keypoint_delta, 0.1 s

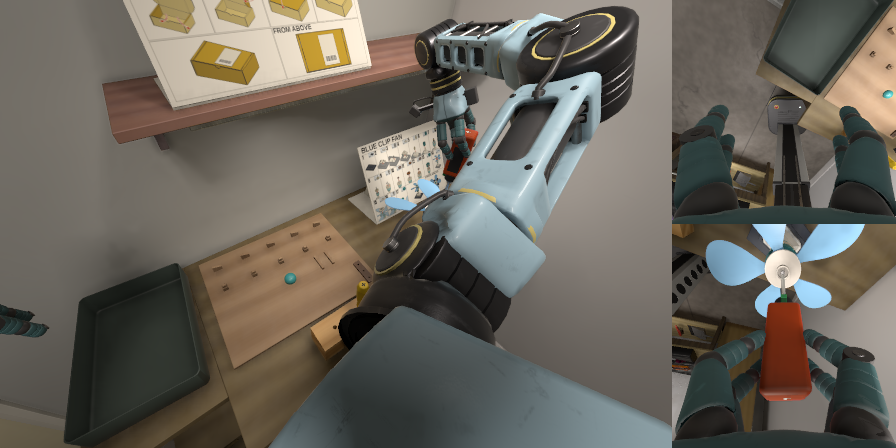R 291 311 560, 42 87 -25, 53 -1 85, 35, tips 19 -25 130, 19 26 131, -19 26 131, -19 -25 131. L -427 328 90, 0 100 0, 47 0 88, 112, tips 19 66 131, 19 -66 131, -19 -66 131, -19 66 131. Base. Head -62 45. Camera 1534, 0 71 71, 100 0 0

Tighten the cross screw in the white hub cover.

R500505500507499512491500487t500532484i500450467m500450466r500548467 L500500500 B500500500
